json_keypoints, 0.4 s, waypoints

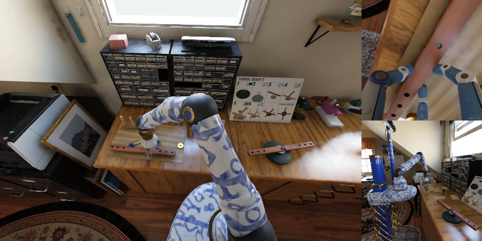R 339 432 43, 0 2 -100, 99 15 0, 39, tips 0 -25 148, 24 15 147, -24 16 147. Base. Camera 14 171 784, 61 16 -78, 26 -97 0
{"arm": {"points": [339.4, 430.0, 163.2, 310.2, 428.0, 43.2, 368.1, 436.8, 43.2], "thumb": [0.0, -25.1, 148.5], "index": [23.7, 15.4, 147.2], "middle": [-23.7, 15.6, 147.4]}, "base": [0.0, 0.0, 0.000]}

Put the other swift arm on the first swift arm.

{"arm": {"points": [367.4, 290.9, 239.7, 345.5, 296.0, 119.8, 389.4, 291.6, 119.7], "thumb": [0.0, -9.2, 142.0], "index": [18.6, 5.1, 144.2], "middle": [-19.3, 5.1, 144.5]}, "base": [0.1, 0.1, 0.000]}
